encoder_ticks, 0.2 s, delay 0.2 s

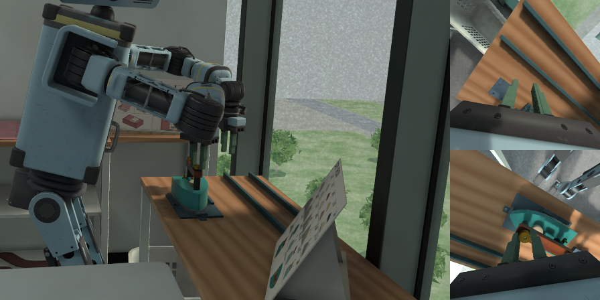R joints 84 31 -86 122 74 -94 41, 338 -90 950, 0 0 -100, -76 65 0, 22. L joints 98 41 -101 99 85 -77 -84, 471 209 934, 0 0 -100, 60 -80 0, 28. Torso joints 498. Base. Camera 160 -1873 1394, 14 97 -21, 99 -13 6
3006,2400,1069,3433,2886,984,2509,22,3168,2514,894,3173,3012,1176,1088,28,498,0,0,2048

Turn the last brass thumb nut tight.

2992,2396,1087,3419,2883,971,2657,14,3168,2513,894,3170,3013,1176,1086,28,498,0,0,2048
